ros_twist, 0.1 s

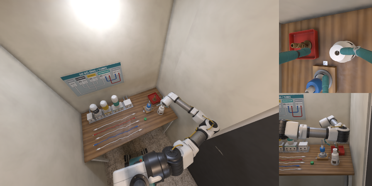R 555 -448 221, 42 -19 -89, -80 38 -46, 72, tips 0 -42 199, 37 21 199, -36 21 199. Base. Camera 47 -32 1211, 59 -15 -79, -26 -97 -1

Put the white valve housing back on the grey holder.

twist: {linear: {x: -0.012, y: -0.024, z: -0.021}, angular: {x: -0.02, y: -0.01, z: -0.06}}
gripper: {position: 0.072}
thumb: {thumb_x: 0.000, thumb_y: 0.000, thumb_z: 0.000}
index: {index_x: 0.000, index_y: 0.000, index_z: 0.000}
middle: {middle_x: 0.000, middle_y: 0.000, middle_z: 0.000}
cmd_vel: {linear: {x: 0.000, y: 0.000}, angular: {z: 0.00}}
